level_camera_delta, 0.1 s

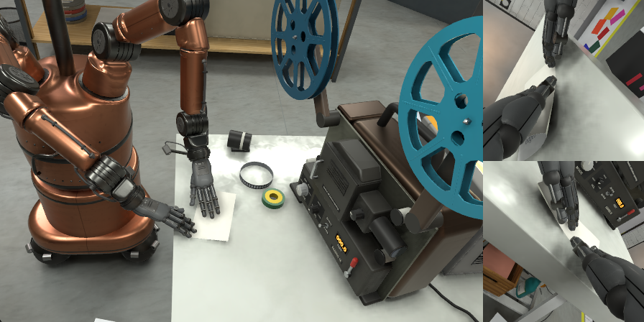R -117 839 616, 11 99 -4, 98 -11 -16, 25, tips 47 87 62, 22 120 81, 3 130 83, -15 122 82. L -19 836 726, 14 99 -4, -27 8 96, 26, tips 47 -87 63, 22 -121 81, 3 -130 84, -15 -122 81. Camera 1579, 7 68 73, 99 -11 0

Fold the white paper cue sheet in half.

R500503501500500502497t500500500i500499501m499495507r500500499 L499505500501500500499t501500500i500501501m501502502r500500500
